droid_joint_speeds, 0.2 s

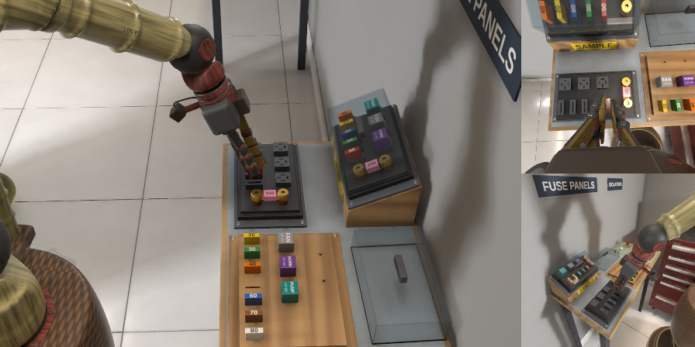R joints -46 -18 47 97 -22 39 54, 435 329 72, 36 4 -93, 13 -99 1, 8. Torso joints 89. Camera 548 -599 906, -8 73 -68, 99 10 0

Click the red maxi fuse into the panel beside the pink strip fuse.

[0.00, 0.02, 0.01, -0.01, -0.01, -0.02, 0.01, 1.00, 0.000]
